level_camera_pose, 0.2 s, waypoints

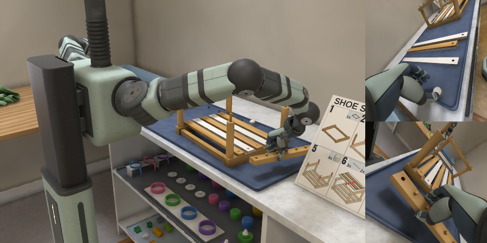R 292 571 1094, -2 100 -1, -50 0 87, 24, tips 13 21 104, 16 57 105, 3 58 105, -11 57 102. L -327 568 1780, 1 96 -27, -100 0 -2, 38, tips 13 -14 104, 18 -65 105, 3 -65 105, -10 -65 102. Base. Camera 634, -1 38 93, 100 2 0
R573643523498600499450500587024t500500500i500500500m500500500r500500500 L418642695501596473400500498038t500500500i500500500m500500500r500500500 B500500500

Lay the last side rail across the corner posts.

R572635524498600499450500587009t503530488i501480493m501492498r500496499
